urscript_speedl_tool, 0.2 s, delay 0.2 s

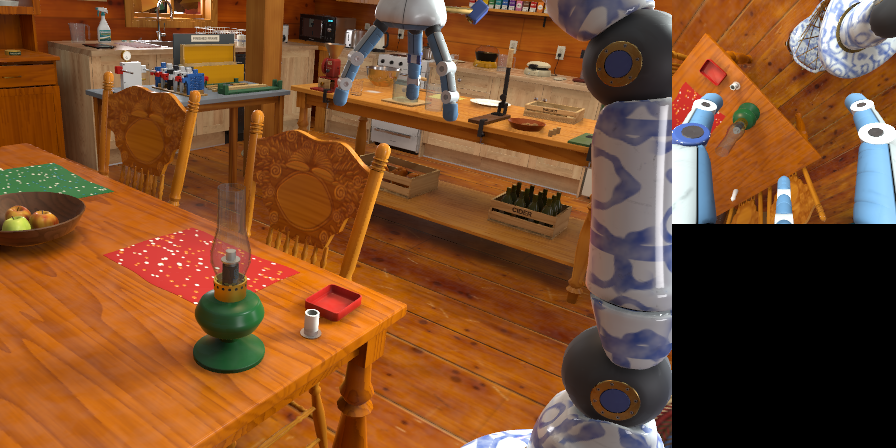R 96 121 778, 0 100 0, -31 0 -95, 142, tips 0 -82 147, 71 41 147, -71 41 147. Base. Camera 654, 3 37 93, 100 -8 0

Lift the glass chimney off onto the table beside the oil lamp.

speedl(in_tool([-0.002, 0.000, 0.001, 0.00, 0.00, 0.00]), a=5)
rq_move(0)
set_thumb([0.000, 0.000, 0.000])
set_index([0.000, 0.000, 0.000])
set_middle([0.000, 0.000, 0.000])
set_base([0.195, -0.060, -0.20])
